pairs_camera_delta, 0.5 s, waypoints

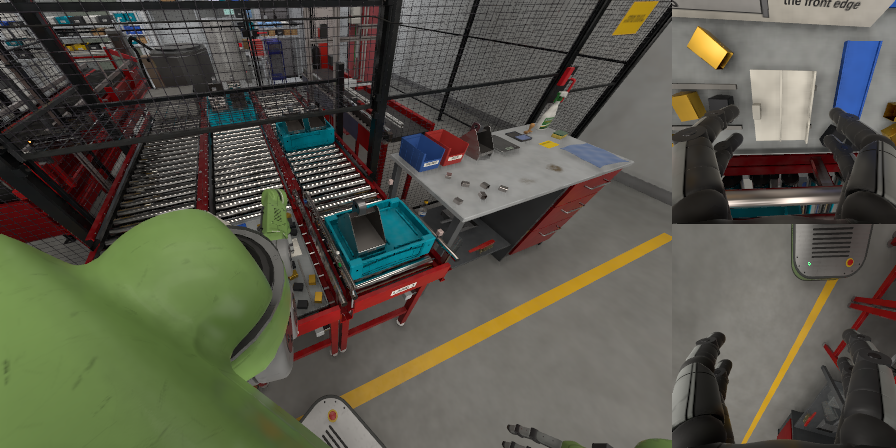R 434 500 450, 0 70 72, -73 -49 47, 126, tips 18 -74 147, 18 74 147, -18 74 147, -18 -74 147. L -227 79 994, -2 66 75, -37 -70 61, 101, tips 18 58 147, 18 -58 147, -18 -58 147, -18 58 147. Base. Head 43 46. Camera 843, 0 -70 -72

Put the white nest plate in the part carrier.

R: position x=+0 y=+0 z=+0 | L: position x=+0 y=+33 z=+34 rotation rx=-0.2 ry=+0.4 rz=-0.4 grip=+1 thumb thumb_x=+0 thumb_y=-1 thumb_z=+1 index index_x=+0 index_y=+0 index_z=+0 middle middle_x=+0 middle_y=+0 middle_z=+0 ring ring_x=+0 ring_y=+0 ring_z=+0 | base forward=+0 left=+0 turn_left=+0.0
